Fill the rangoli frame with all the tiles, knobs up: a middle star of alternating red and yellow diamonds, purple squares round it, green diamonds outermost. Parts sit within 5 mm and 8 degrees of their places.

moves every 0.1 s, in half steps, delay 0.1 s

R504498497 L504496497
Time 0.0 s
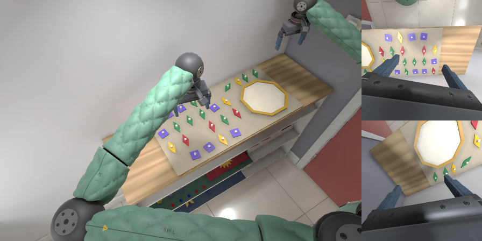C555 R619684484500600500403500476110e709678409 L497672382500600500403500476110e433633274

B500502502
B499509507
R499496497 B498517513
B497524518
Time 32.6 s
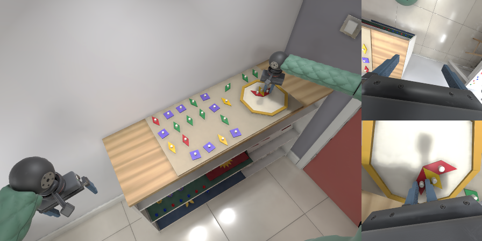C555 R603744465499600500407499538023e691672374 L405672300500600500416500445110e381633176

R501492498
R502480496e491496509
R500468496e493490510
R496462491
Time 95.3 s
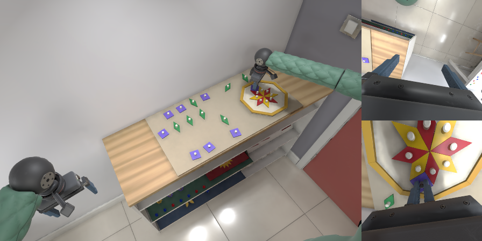C555 R588743473500600501442500419011e677670384 L405672299500600500416500445110e381632176

hold
hold
hold
R502488496
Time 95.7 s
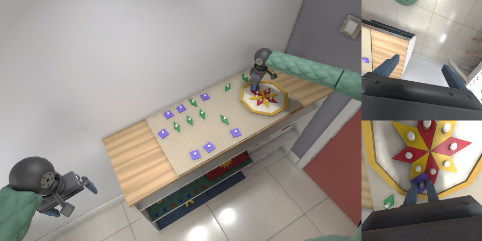C555 R588744474500600500442500419023e676670384 L405672300500600500416500445110e381632176

R502474496
R496464498
R488462496502502501500
R465468494502506501500
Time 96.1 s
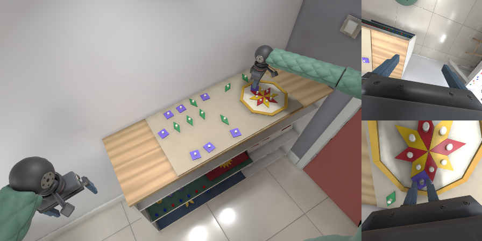C555 R587739473500600500441500419023e677669384 L405672299500600500417500445110e381632176

R436478490500510500500
R408486487498512499500
R391492486500516500500
R386494486500518500500e406522531
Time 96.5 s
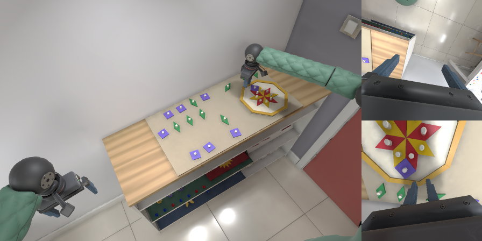C555 R571735471500600500435500424023e669671387 L405672300500600500417500445110e381632176

R385496485500516500500
R385496485502516501500
R387498484502518501500
R389502485500518500500
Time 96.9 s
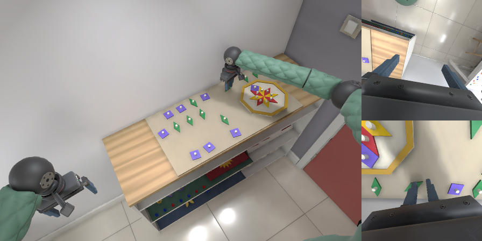C555 R546735468500600500425500433023e651676393 L405672300500600500416500445110e381632176

R385510485500516500500
R397518486500514500500e393516509
R416522489502512501500e408512505
R444518492502510501500
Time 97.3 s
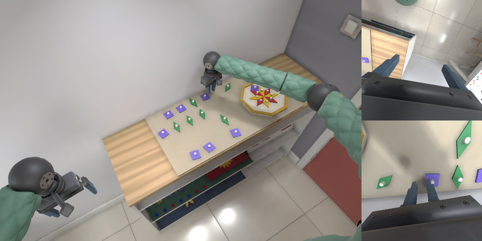C555 R522738466500600500418500443023e630680395 L405672300500600500416500445110e381632176

R472514493
R495506497
hold
hold
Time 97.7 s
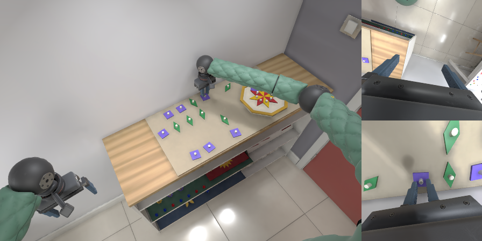C555 R515741464500600500416500446023e622682395 L405672299500600500416500445110e381632176

hold
hold
hold
R504498500
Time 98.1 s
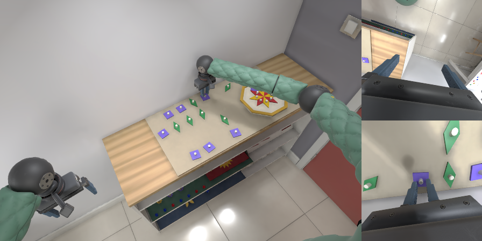C555 R515741464500600500416500446023e622682395 L405672299500600500417500445110e381632176

R506498501
hold
hold
hold
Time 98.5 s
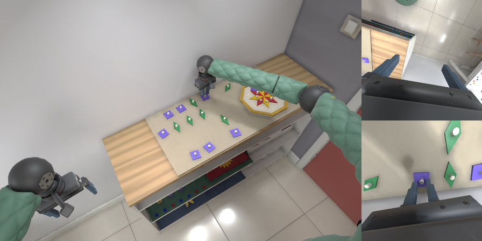C555 R516741465500600500416500446023e623682395 L405672299500600500417500445110e381632176

R503506499
R503516499499502502500
R503518499
R503512499500500500500
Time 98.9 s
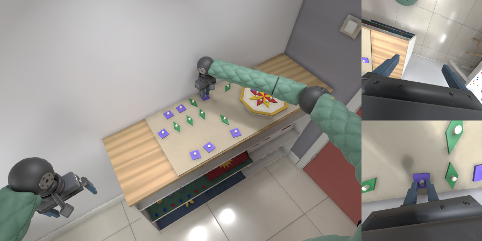C555 R516744465499600500416499446023e622683395 L405672299500600500417500445110e381632176

R503506499
R503502499
hold
hold
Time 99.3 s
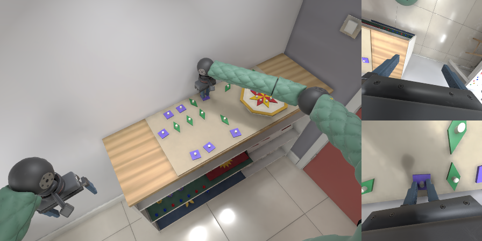C555 R516746465500600500416500446023e622683394 L405672299500600500416500445110e381632176

hold
R503498499500500500477
hold
hold
hold
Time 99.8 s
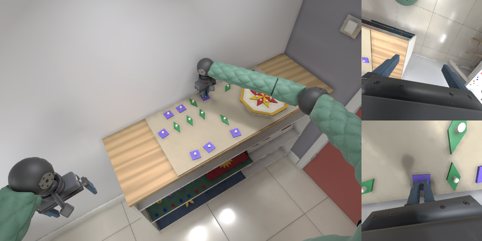C555 R516746465500600500416500446011e622683394 L405672299500600500417500445110e381632176

R503486499
R503466499
R507452499
R515452501
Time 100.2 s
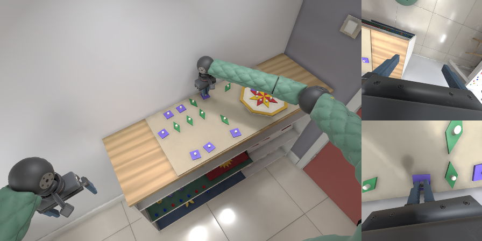C555 R516742465500600500416500446011e622682395 L405672299500600500416500445110e381632176

R538460504500498500500
R569472505
R596484510499496502500e562488497
R612492514e574484495
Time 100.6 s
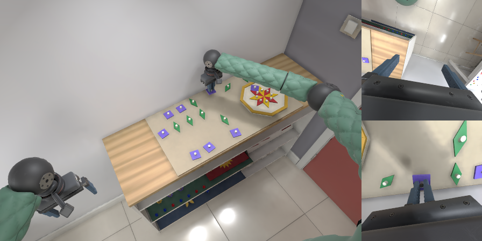C555 R527734466500600500416500445011e630679395 L405672299500600500416500445110e381632176

R619496513500496500500
R619500513498494499500
R618498514
R616498514500496500500
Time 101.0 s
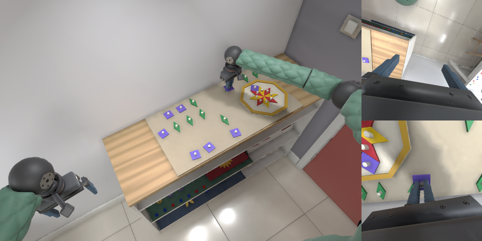C555 R552734470500600500419500442011e651676393 L405672299500600500417500445110e381632175

R617500512500496500500
R621498514500496500500
R620500511500496500500e562478479
R620504511500496500500e557476479
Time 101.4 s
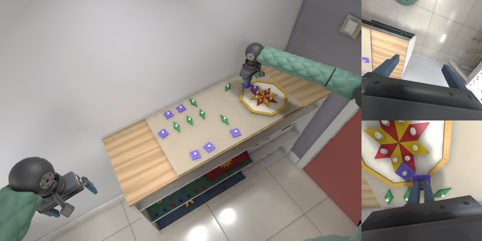C555 R581734473500600500421500439011e674670386 L405672299500600500416500445110e381632176

R609508510500496500500
R587508510500496500500
R562508506
R530506502
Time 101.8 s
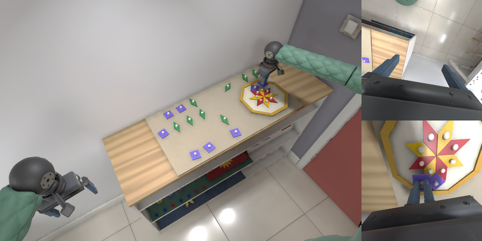C555 R600737476499600499422499437011e683666381 L405672299500600500417500445110e381632176

R510500498
hold
hold
hold
hold
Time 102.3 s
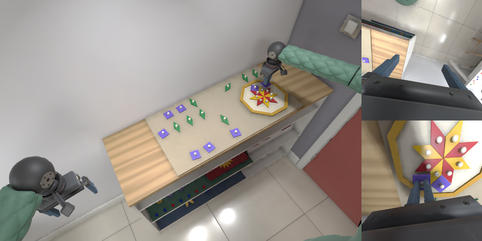C555 R603738476500600500422499437011e685666380 L405672300500600500416500445110e381632176

hold
R497496496
R496496496
hold
hold
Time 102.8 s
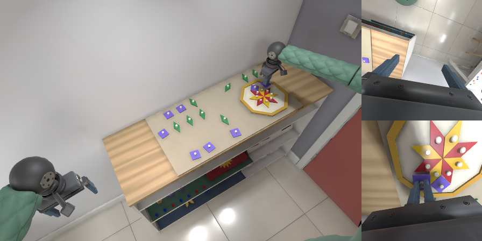C555 R602738476500600500422499437011e685666380 L405672300500600500416500445110e381632176

hold
R503506499503498499500
R502516501505498498500
R501518498508500497500
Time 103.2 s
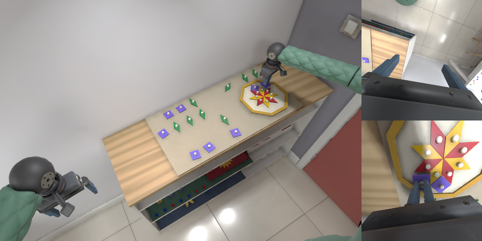C555 R602739476500600501423501436011e685666380 L405672300500600500416500445110e381632176

R499514497507500499500
R500508496
hold
R500498496498500499500
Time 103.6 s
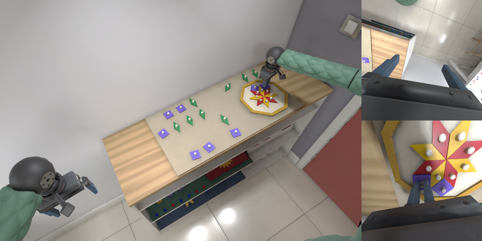C555 R602742476501600504423503436011e686667380 L405672300500600500416500445110e381632176

R499498493497500501500
R498500495495500502500
R499502497495500502500
hold
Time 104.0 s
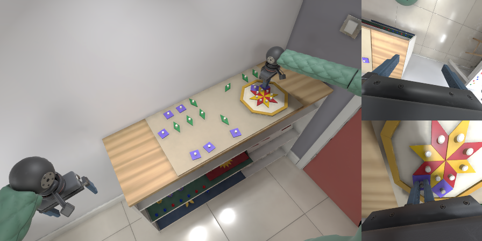C555 R602743475500600501423501436011e685668380 L405672300500600500417500445110e381632176

R503500499
hold
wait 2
R501498498500500500512
hold
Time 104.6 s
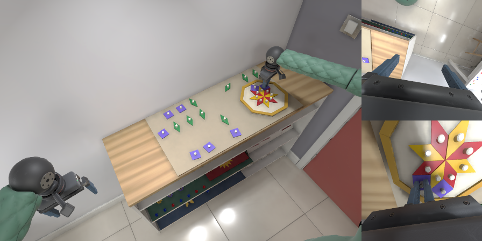C555 R602743475500600501423500436011e685668380 L405672299500600500417500445110e381632176

hold
R502498496
R502488496
R501474498
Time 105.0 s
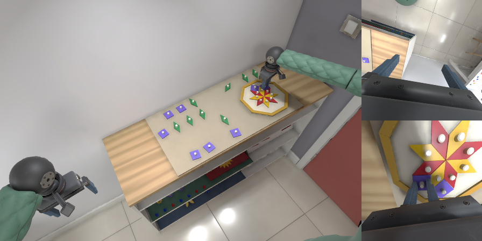C555 R602744475500600500423500436023e685668380 L405672300500600500416500445110e381632176

R498464495
R493462487
R478468469
R460478442
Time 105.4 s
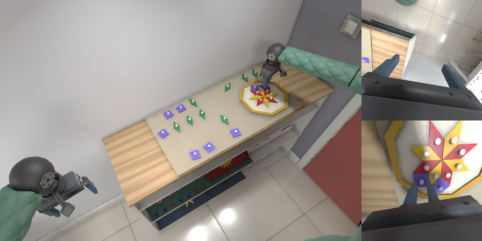C555 R601737473500600501423500436023e687666380 L405672300500600500417500445110e381632176

R445486419e496502503
R433492406e495504502
R430494402
R427498396
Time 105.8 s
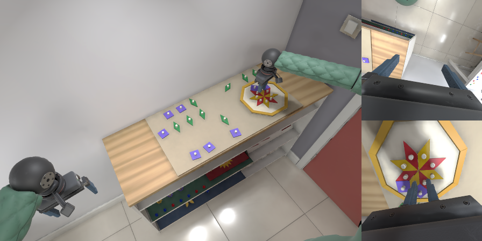C555 R588735455500600501423501436023e689665378 L405672300500600500417500445110e381632176

R429498400
R429498400
R429498400498502499500
R431500401e464528513
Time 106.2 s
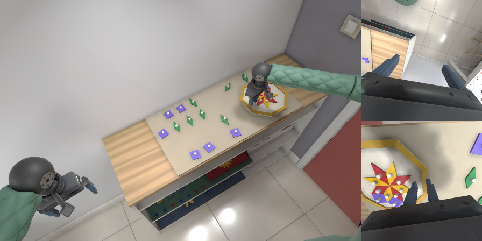C555 R573735433500600501423501437023e686670378 L405672300500600500416500445110e381632176

R429504397e460532513
R432510403499500502500e456538512
R436518410
R446522421
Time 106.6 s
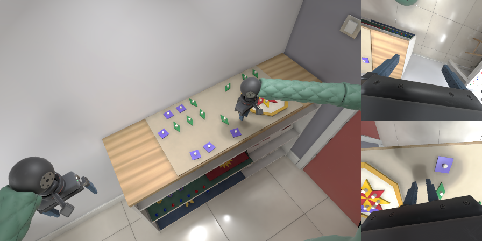C555 R559736414500600500422500437023e681674380 L405672299500600500416500445110e381632176

R464518446
R483516471
R496508489
hold
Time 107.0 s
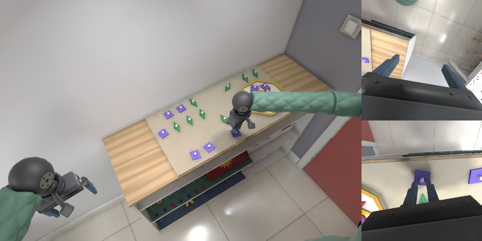C555 R550741402500600500422500437023e675681380 L405672299500600500416500445110e381632176

hold
hold
R501498498
R503500499
hold
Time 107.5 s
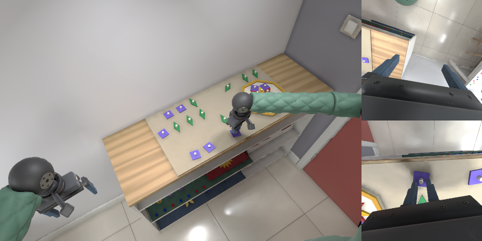C555 R550741401500600500422500437023e675681380 L405672299500600500417500445110e381632176

hold
hold
R502506501500502500500
R502516501
R503518499
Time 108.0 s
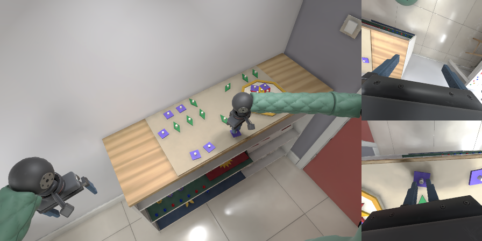C555 R550742402500600500422500437023e675681380 L405672299500600500416500445110e381632176

R503514499
R503508499
hold
R503500499
